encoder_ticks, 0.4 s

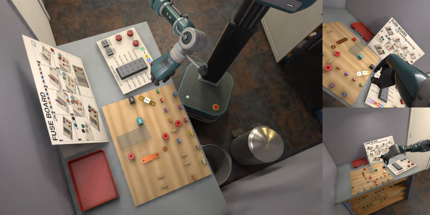R joints 17 55 -29 129 18 -100 80, 450 -281 178, 2 -3 -100, 76 -65 4, 6, tips 15 32 125, 15 62 126, 6 44 74, -10 40 66, -21 39 60. Torso joints 871. Base. Camera 839 -220 1045, -32 -3 -95, -33 94 8
2236,2675,1722,3513,2257,905,2957,6,15,32,125,15,62,126,6,44,74,-10,40,66,-21,39,60,871,0,0,2048

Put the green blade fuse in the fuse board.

2117,2639,1677,3459,2114,972,3063,6,16,32,124,15,62,126,6,44,74,-10,40,66,-21,39,60,871,0,0,2048
